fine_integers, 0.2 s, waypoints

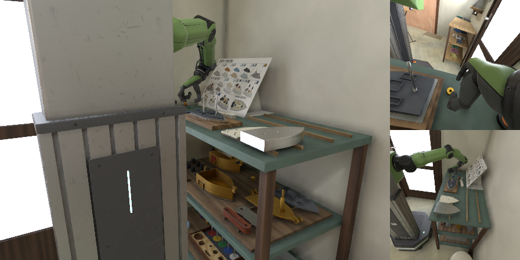R 391 -504 862, -27 12 -96, 27 96 5, 20, tips 17 22 107, 17 72 107, 6 44 74, -10 40 66. Base. Camera -604 140 1050, 80 -54 -26, -56 -83 -1
39078,-50352,86209,-3860,-28256,-1238,2024,1654,2242,10659,1694,7172,10746,622,4359,7406,-991,4020,6584,0,0,0

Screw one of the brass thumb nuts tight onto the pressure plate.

39243,-50464,83009,-3937,-28241,-1273,2051,1637,2200,10684,1613,7103,10760,644,4364,7478,-991,4001,6524,-4,0,4
